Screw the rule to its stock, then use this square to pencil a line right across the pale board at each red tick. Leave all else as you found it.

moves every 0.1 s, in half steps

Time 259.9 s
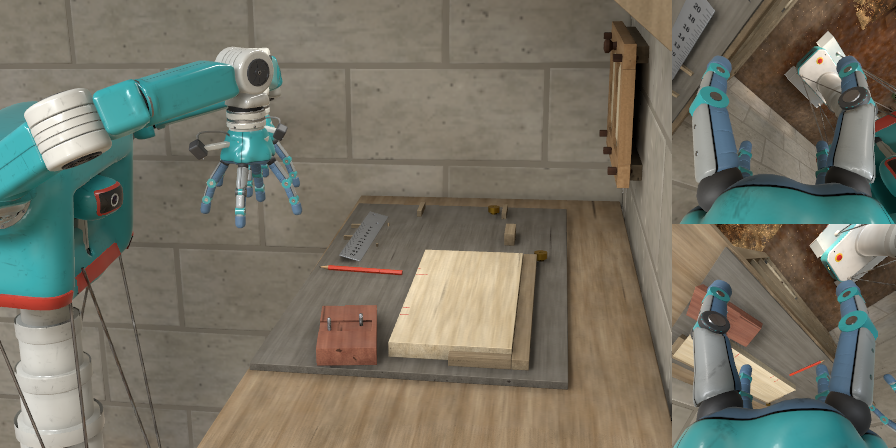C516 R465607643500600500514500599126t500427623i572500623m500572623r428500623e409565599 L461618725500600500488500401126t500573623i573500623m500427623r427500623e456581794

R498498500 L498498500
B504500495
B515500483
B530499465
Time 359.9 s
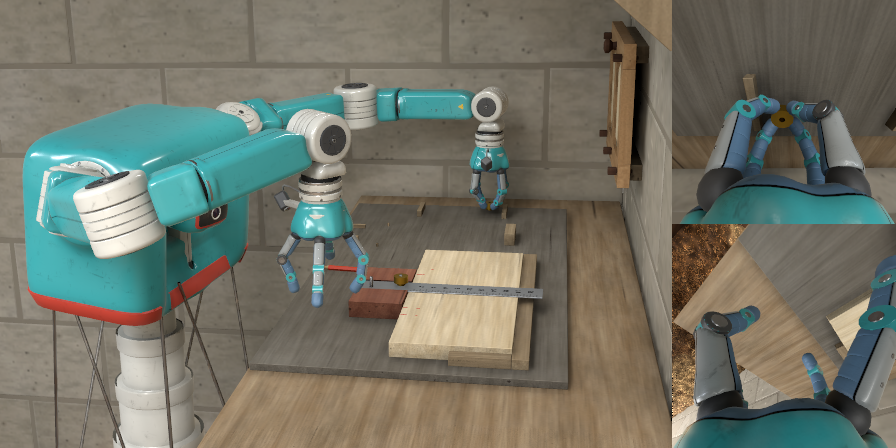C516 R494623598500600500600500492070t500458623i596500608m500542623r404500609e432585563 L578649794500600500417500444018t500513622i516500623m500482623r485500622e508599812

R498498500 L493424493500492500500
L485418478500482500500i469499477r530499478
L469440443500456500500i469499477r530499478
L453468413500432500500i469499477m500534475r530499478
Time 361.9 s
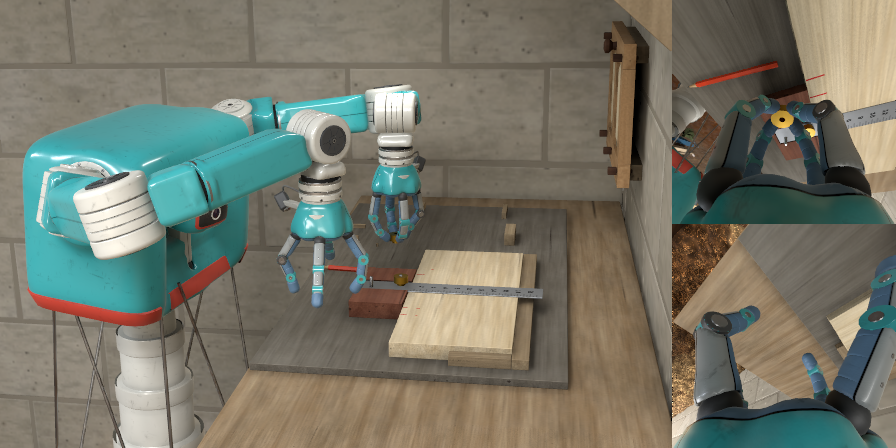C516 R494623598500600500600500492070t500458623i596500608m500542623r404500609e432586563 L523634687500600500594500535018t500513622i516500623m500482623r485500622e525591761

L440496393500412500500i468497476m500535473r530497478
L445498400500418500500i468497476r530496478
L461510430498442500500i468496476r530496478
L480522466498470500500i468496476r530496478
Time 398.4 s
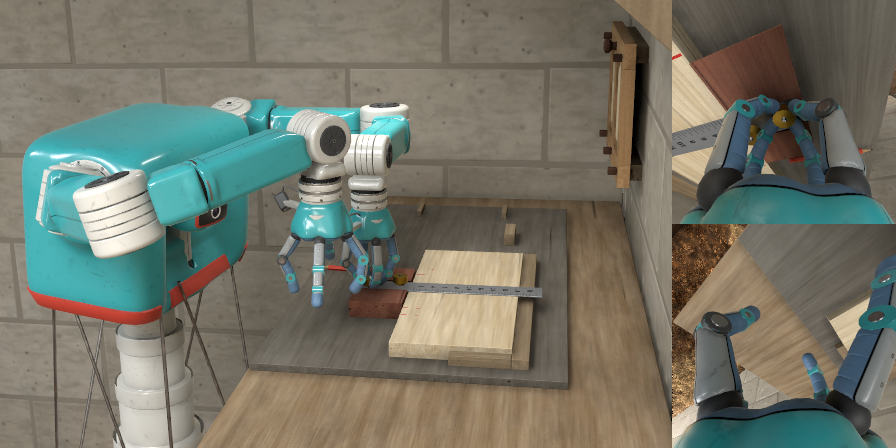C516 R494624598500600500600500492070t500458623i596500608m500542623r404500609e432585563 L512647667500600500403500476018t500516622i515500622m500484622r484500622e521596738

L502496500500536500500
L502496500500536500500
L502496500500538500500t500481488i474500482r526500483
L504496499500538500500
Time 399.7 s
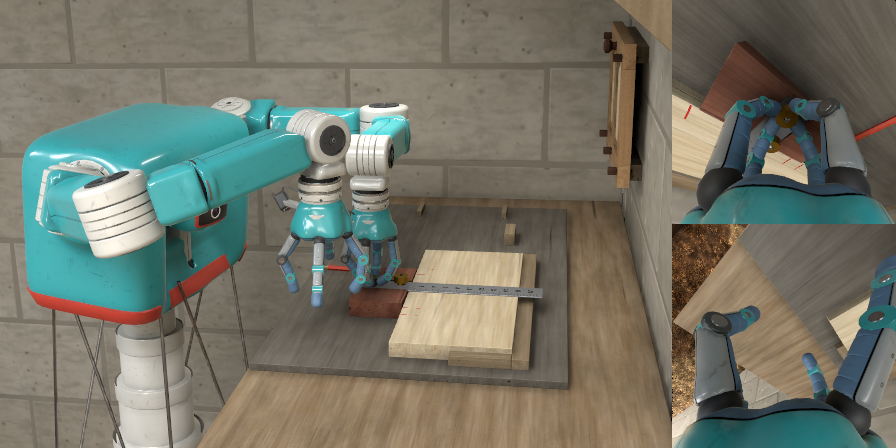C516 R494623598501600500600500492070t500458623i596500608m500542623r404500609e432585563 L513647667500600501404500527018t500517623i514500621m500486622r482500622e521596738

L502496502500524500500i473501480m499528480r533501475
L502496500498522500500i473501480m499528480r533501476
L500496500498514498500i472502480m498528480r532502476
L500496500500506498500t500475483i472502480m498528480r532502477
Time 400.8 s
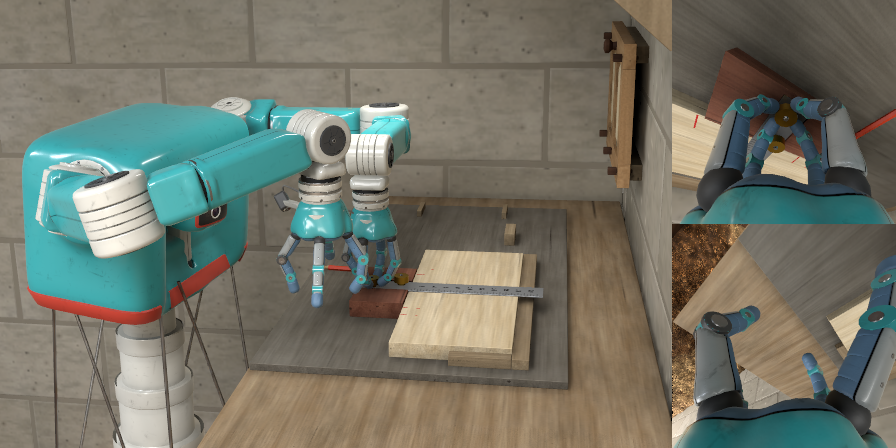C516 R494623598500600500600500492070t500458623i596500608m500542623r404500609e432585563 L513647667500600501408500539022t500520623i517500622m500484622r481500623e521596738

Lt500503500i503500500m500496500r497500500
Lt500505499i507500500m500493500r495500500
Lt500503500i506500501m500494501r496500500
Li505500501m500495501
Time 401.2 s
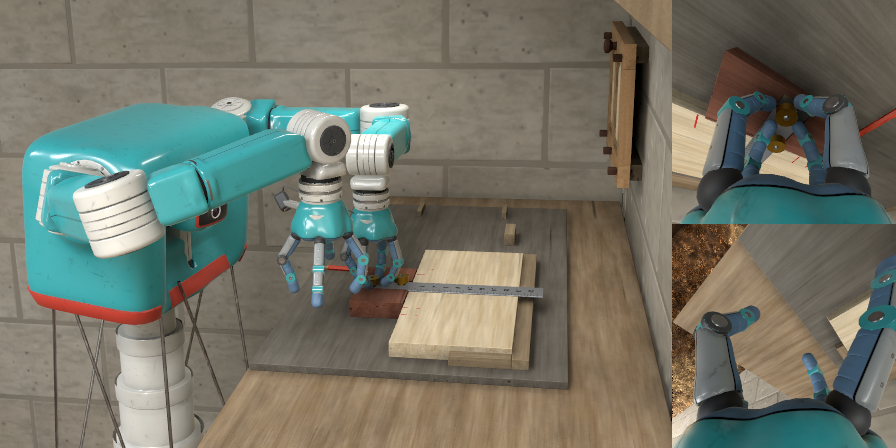C516 R494624598500600500600500492070t500458623i596500608m500542623r404500609e432585563 L513647667500600501408500539032t500524622i522500622m500478622r477500623e521596738

hold
L498496500
Lm500499500
L498492500
L498478500
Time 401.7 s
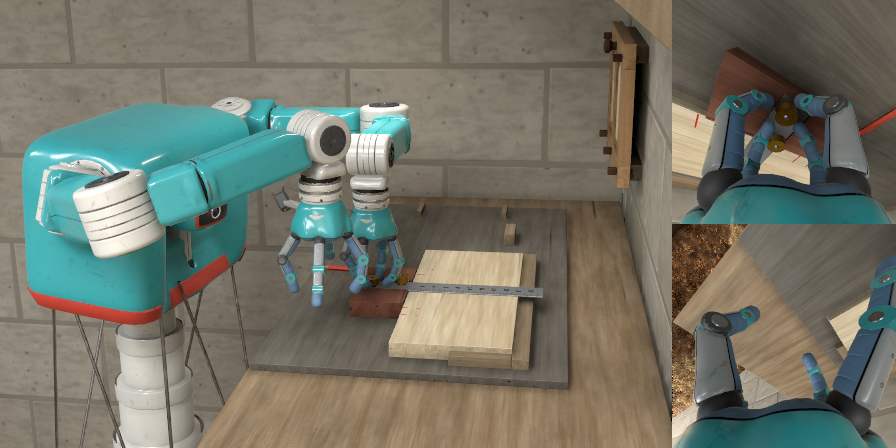C516 R494624598500600500600500492070t500458623i596500608m500542623r404500609e432585563 L513646667500600501408500539035t500524623i524500623m500476623r476500623e521596738

L498462502
L498448502
L498442500
L498448500
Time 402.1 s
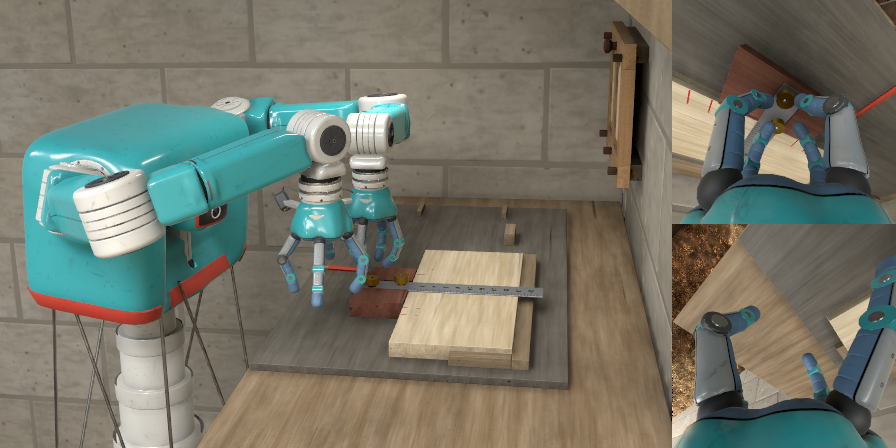C516 R494623598500600500600500492070t500458623i596500608m500542623r404500609e432585563 L513636667500600500408500539035t500524623i524500623m500476623r476500623e521591737

L498462500
L498480502
hold
hold
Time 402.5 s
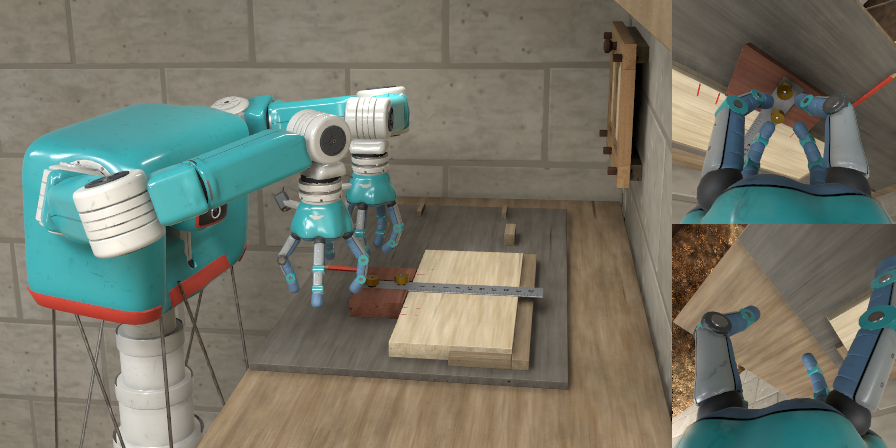C516 R494623598500600500600500492070t500458623i596500608m500542623r404500609e432585563 L513632667500600501408500539035t500524623i524500623m500476623r476500623e520588737

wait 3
L498498500
hold
hold
L497500510500482500500t500505500i506500500m500495500r495500500
L497500521500460500500
L494500535500438500500
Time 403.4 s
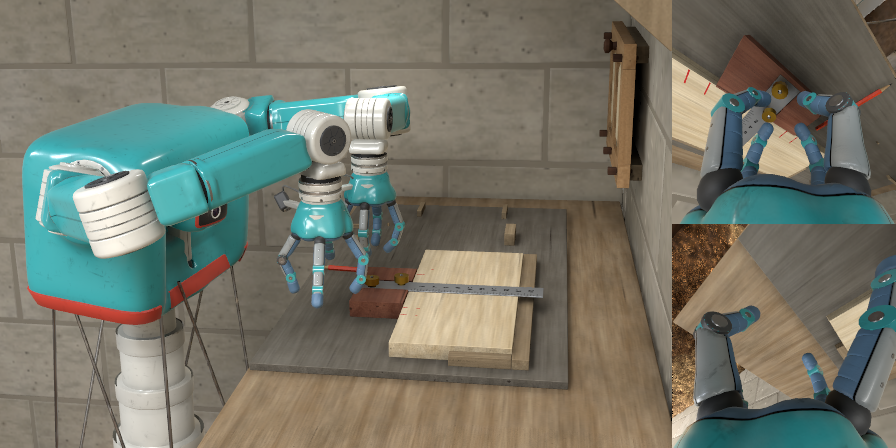C516 R494624598500600500600500492070t500458623i596500608m500542623r404500609e432585563 L513632670500600501402500520043t500529623i529500623m500472623r472500623e521588739

L493500543500422500500i502500500
L492502547500412500500
L490502552500406500500
L490502552500402500500
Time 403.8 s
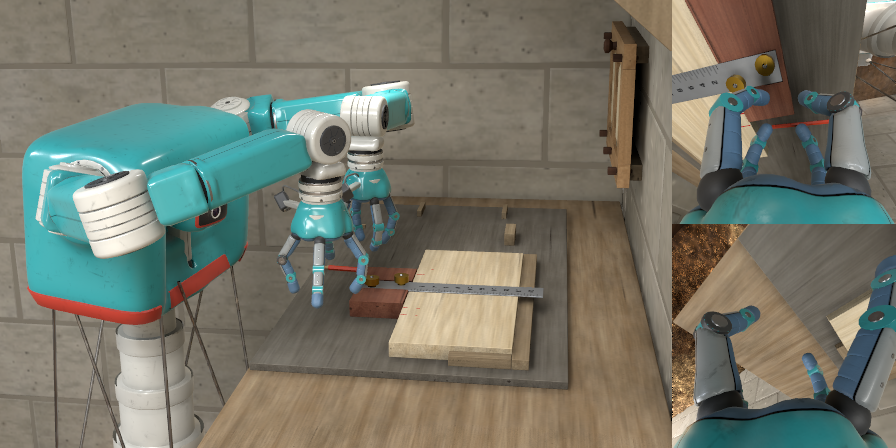C516 R494624598500600500600500492070t500458623i596500608m500542623r404500609e432585563 L511633680500600501411500454045t500529623i530500623m500471623r471500623e523588749

L492502551500404500500
L492502551500404500500
L492502551500402500500
L492502551500404500500
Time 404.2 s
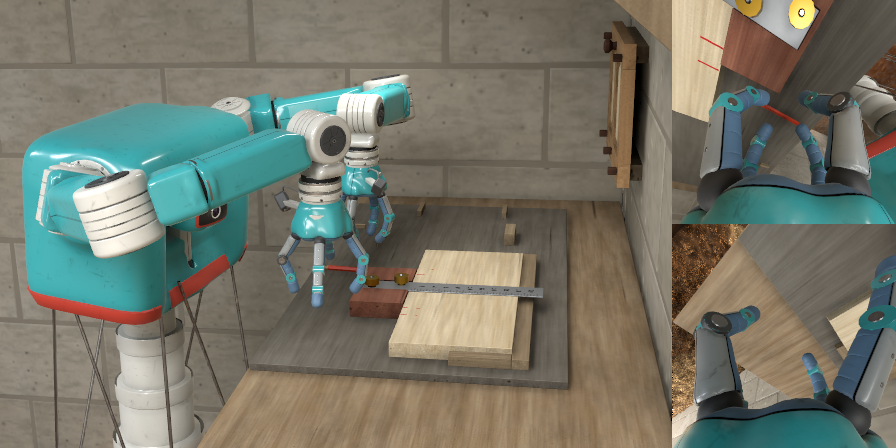C516 R494623598500600500600500492070t500458623i596500608m500542623r404500609e432585563 L509634691500600500463500407045t500529623i530500623m500471623r471500623e524587760

L492500551500404500500
L490500552500404500500
L492506549502406500500
L493526539502422500500
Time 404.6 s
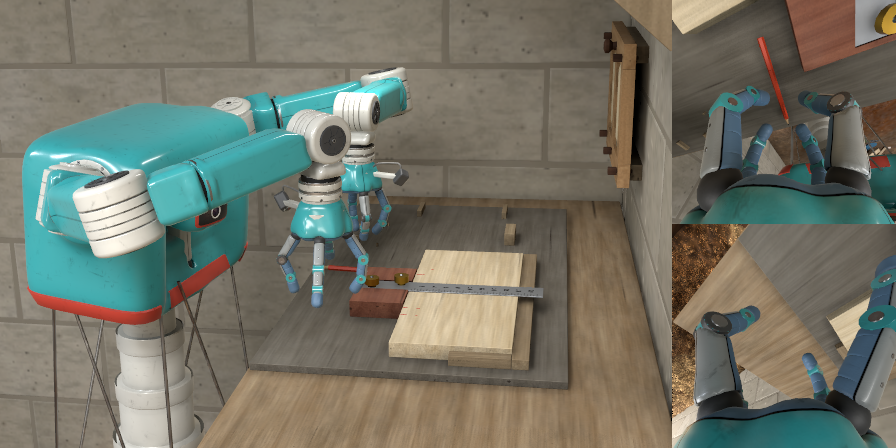C516 R494623598500600500600500492070t500458623i596500608m500542623r404500609e432585563 L508636702500600501531501405045t500529623i530500623m500471623r471500623e523585771

L495546527500446500500
L498550514500470500500
L499542506
L498526500
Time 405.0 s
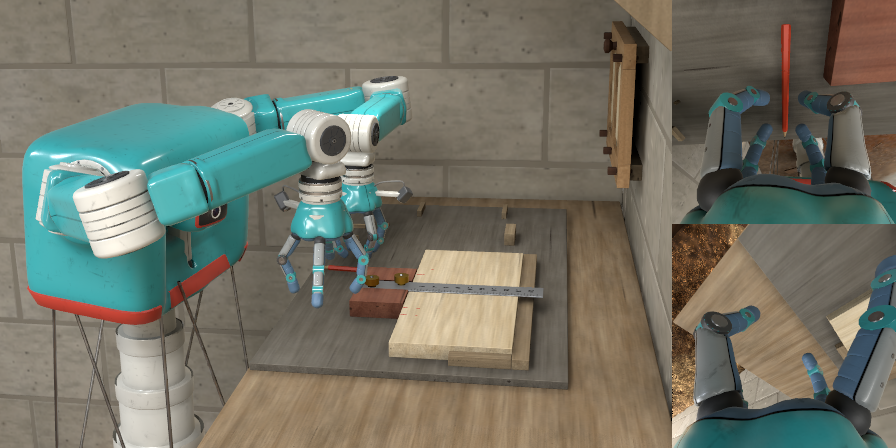C516 R494624598500600500600500492070t500458623i596500608m500542623r404500609e432585563 L507646705500600501549501413045t500529623i530500623m500471623r471500623e524590774

L498510500
hold
L498498500
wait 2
L498506500t500496500i496500500m500504500r503500500
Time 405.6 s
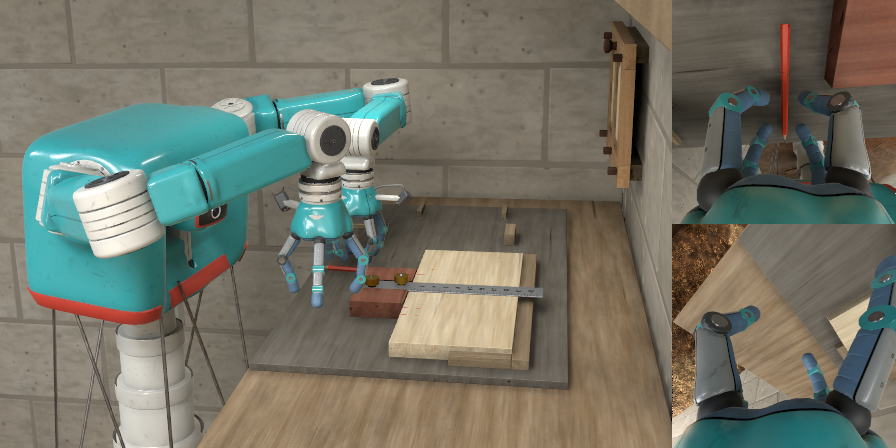C516 R494623598500600500600500492070t500458623i596500608m500542623r404500609e432585563 L507647705500600501549501413045t500529623i530500623m500471623r471500623e524591774

L498514500i495500500m500505500r504500500
L498518500t500495500i495500500m500505500
L498518498500500498500t500495500i495500500m500505500r504500500
L498518498t500496500i495500500m500505500r504500500
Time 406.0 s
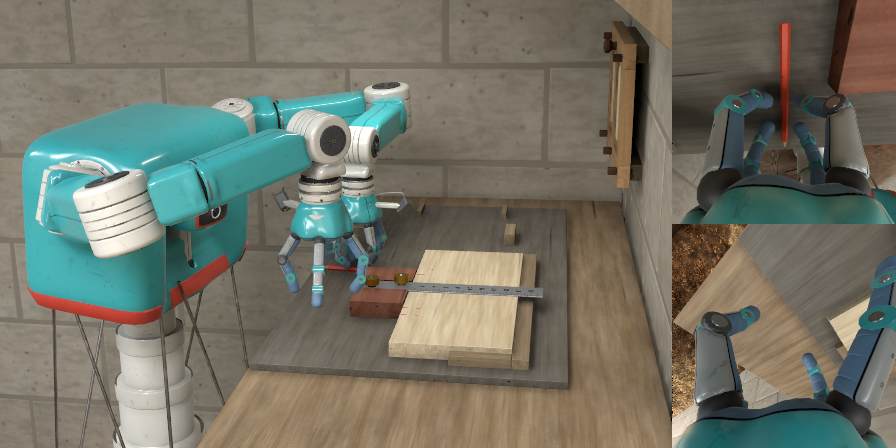C516 R494623598500600500600500492070t500458623i596500608m500542623r404500609e432585563 L507651704500600501549501413034t500524623i524500623m500476623r475500623e524593774

L498516500t500496500i495500500m500505500r504500500
L498510502t500496500i495500500m500505500r504500500
Lt500496500i495500500m500505500r504500500e500498502
Lt500495500i495500500m500505500r504500500
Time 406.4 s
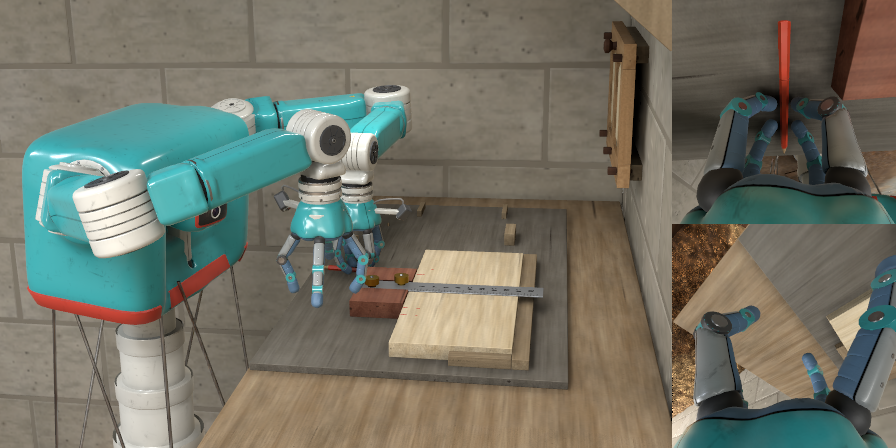C516 R494623598501600500600500492070t500458623i596500608m500542623r404500609e432585563 L507653705501600501548500413025t500519623i519500623m500480623r479500623e524594774

Lt500495500i495500500m500505500r504500500
Lt500495500i495500500m500506500r504500500
Lt500495500i495500500r504500500
Lt500495500i494500500m500507499r504500500
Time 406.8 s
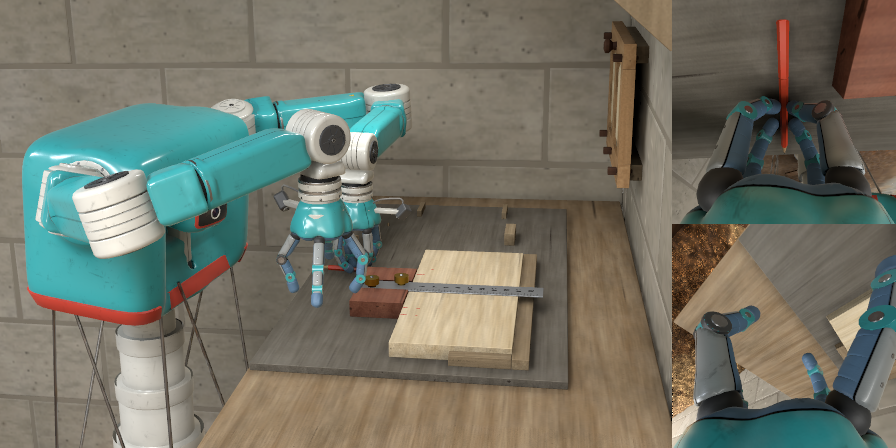C516 R494623598501600500600499492070t500458623i596500608m500542623r404500609e432585563 L507653705500600501548501412017t500513623i514500624m500482624r484500623e524594774

Lt500495500i494500500m500507499r504500500
Lt500501500i500500499m500507499r504500500
Lm500506499r505500500
Lm500500499r505500500
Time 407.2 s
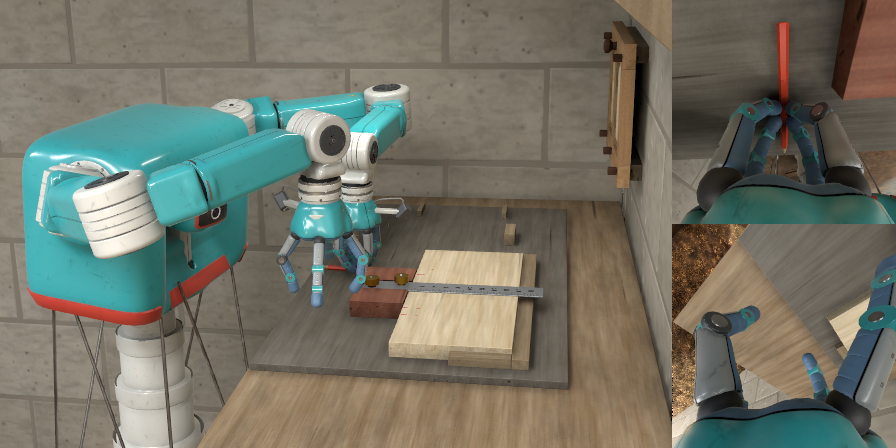C516 R494623598501600500600500492070t500458623i596500608m500542623r404500609e432585563 L507653705501600501549500413010t500512623i513500623m500488624r488500623e524594774

Lt500493497i490500495m500509495r507500496
Lt500492497
L500500500i490500496r506500496
Lm500509496
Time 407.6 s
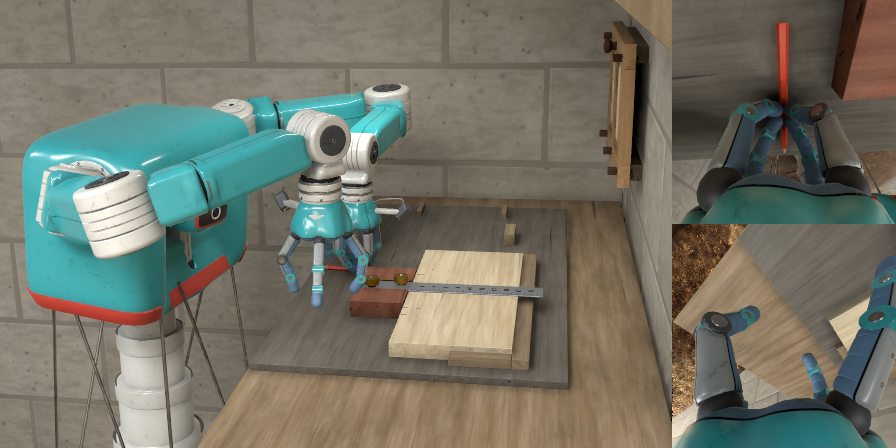C516 R494623598501600500600500492070t500458623i596500608m500542623r404500609e432585563 L507653705501600501548500413007t500510623i511500623m500490622r490500622e524594774

hold
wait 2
L498476500
L498450500
L498428500t500494497i491500496m501508496r507500497
